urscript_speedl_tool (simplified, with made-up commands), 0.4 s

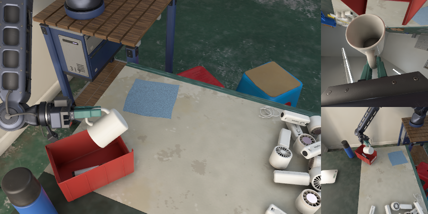R -176 632 564, 98 9 16, -19 46 87, 14. Camera 873, 1 73 68, 100 -1 0

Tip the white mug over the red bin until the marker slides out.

speedl(in_tool([0.003, -0.006, -0.009, 0.01, -0.12, 0.11]), a=5)
rq_move(255)
